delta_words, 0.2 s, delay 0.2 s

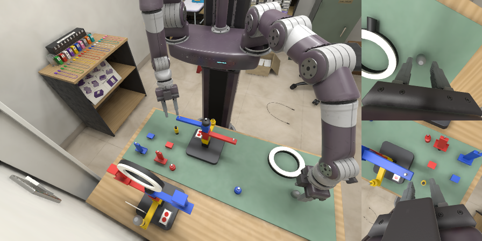R -103 585 513, 8 90 -42, -99 1 -17, 38. L 376 704 187, 1 100 -1, -23 0 -97, 44. Base. Camera 765, -8 78 62, 99 11 0

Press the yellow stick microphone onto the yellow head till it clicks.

R right 3 down 74 away 5 tipaway 6 ccw 31 tipleft 3 L right 0 tipaway 0 B500500500
